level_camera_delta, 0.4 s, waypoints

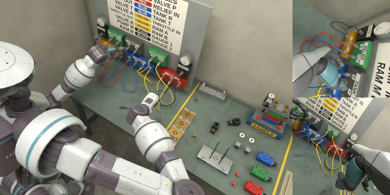R 54 1090 746, 19 94 30, 53 -35 77, 18, tips 24 31 134, 25 85 135, 9 54 93. L -152 1036 1146, 78 22 58, 47 -82 -32, 45, tips 21 -25 153, 34 -91 155, 9 -90 154. Base. Camera 2067, 1 80 59, 100 -2 0

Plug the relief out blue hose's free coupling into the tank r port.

R500500500500500500501t500500500i500500500m500500500 L503503500500500500490t501492499i500506499m500506499 B500500500
